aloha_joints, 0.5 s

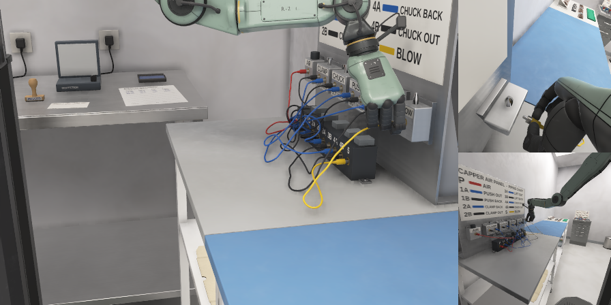R joints 21 40 55 -16 -77 78, 741 -287 154, 25 28 -93, -3 -95 -30, 0, tips 24 42 128, 26 67 131, 8 55 75, -14 53 67. Torso joints 840. Base. Camera 219 -1326 477, 17 93 -32, 98 -18 -1
[0.374, 0.698, 0.955, -0.271, -1.350, 1.364, 0.00, 0.024, 0.042, 0.128, 0.026, 0.067, 0.131, 0.008, 0.055, 0.075, -0.014, 0.053, 0.067, 0.840, 0.000, 0.000, 0.000]

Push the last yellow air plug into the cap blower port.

[0.374, 0.765, 0.839, -0.262, -1.320, 1.329, 0.00, 0.026, 0.050, 0.124, 0.027, 0.058, 0.126, 0.008, 0.055, 0.075, -0.014, 0.052, 0.067, 0.840, 0.000, 0.000, 0.000]
